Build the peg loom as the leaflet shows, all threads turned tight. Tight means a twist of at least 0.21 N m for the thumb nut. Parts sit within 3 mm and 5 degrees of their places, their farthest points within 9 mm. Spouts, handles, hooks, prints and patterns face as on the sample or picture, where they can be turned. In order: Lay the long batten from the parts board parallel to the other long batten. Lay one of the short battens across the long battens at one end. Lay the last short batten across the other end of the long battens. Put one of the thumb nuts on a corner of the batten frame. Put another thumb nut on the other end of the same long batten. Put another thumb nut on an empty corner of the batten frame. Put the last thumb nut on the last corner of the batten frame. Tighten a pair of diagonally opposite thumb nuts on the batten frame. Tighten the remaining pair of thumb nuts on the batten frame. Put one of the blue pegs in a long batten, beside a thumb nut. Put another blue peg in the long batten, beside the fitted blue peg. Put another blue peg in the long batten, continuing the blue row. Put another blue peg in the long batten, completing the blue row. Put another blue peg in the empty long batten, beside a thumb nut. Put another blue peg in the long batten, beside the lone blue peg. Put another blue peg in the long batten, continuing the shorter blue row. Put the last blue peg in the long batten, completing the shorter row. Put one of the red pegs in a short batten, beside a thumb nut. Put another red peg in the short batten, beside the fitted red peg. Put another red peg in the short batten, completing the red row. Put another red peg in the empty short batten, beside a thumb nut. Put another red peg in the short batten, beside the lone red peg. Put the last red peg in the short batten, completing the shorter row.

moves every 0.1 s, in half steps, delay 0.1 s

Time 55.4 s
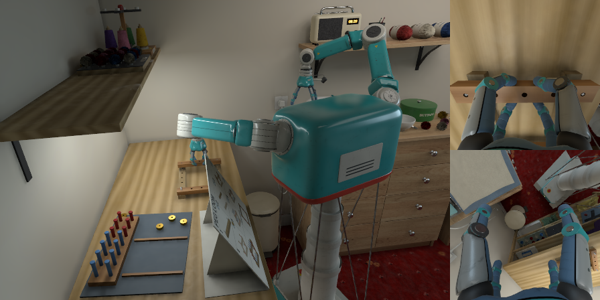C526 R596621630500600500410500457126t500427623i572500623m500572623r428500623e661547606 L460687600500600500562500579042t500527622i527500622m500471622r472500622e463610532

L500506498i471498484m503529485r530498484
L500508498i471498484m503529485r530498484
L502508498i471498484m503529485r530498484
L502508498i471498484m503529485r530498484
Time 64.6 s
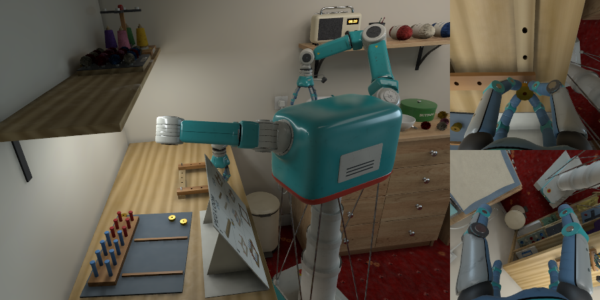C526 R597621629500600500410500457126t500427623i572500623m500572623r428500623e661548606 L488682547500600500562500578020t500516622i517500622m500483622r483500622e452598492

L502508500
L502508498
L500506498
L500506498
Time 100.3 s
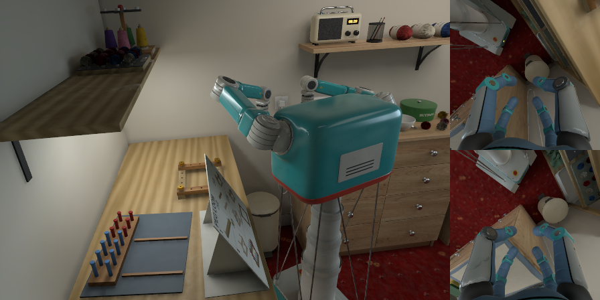C526 R599651621501600499473501596040t500473623i526500623m500526623r474500623e666620627 L541658615500600500402500480039t500526623i527500623m500474623r473500624e498584560

L500498498e540448497
Le542452497
Le544458499
L500496498e546462498
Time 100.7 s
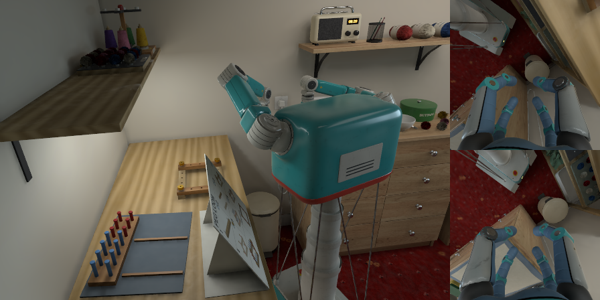C526 R599651621501600500473501596040t500473623i526500623m500526623r474500623e666620627 L541658615500600500402500480039t500526623i527500623m500474623r473500624e506572560

Le550466498
L500498498e546472496
Le526486500
hold
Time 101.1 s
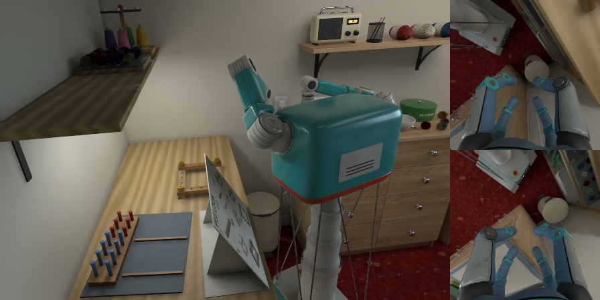C526 R599651621501600499473501596040t500473623i526500623m500526623r474500623e666620627 L541658615500600500402500480039t500526623i527500623m500474623r473500624e516565559

hold
hold
L502496498
B500500497
B500500488
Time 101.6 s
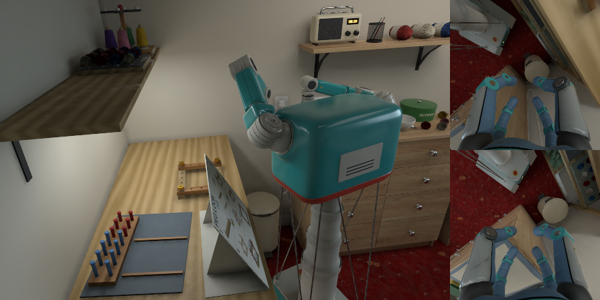C526 R599651621501600499473501596040t500473623i526500623m500526623r474500623e666619627 L541658615500600500402500480039t500526623i527500623m500474623r473500624e517564559

B500500473
B500499458
R504498497 L504496499 B500498446
R502498500 B500496438
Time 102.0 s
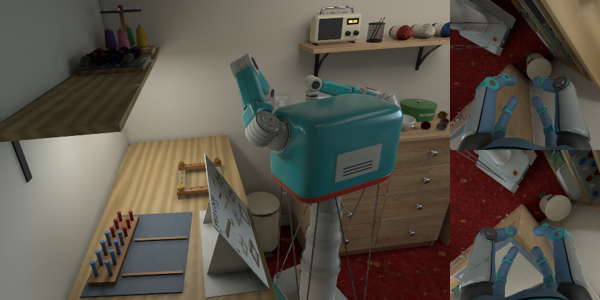C526 R605650620501600500480501598040t500473623i526500623m500526623r474500623e673619622 L547658618500600500401500487039t500526623i527500623m500474623r473500624e520564564

B500494431
R502498499 L502498499 B500492428
L502498499 B500489432
B500487436
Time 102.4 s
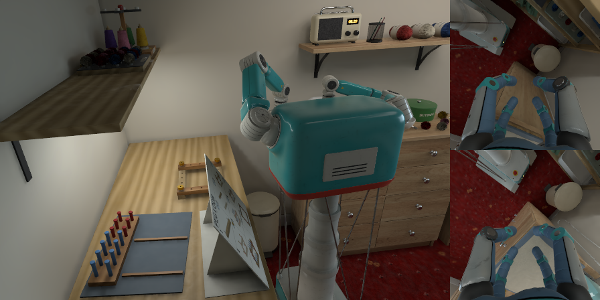C526 R625651616500600499500501600040t500473623i526500623m500526623r474500623e692620604 L568658625500600500400500507039t500526623i527500623m500474623r473500624e530564578

B500484444
B499482454
B499480466
B499479474
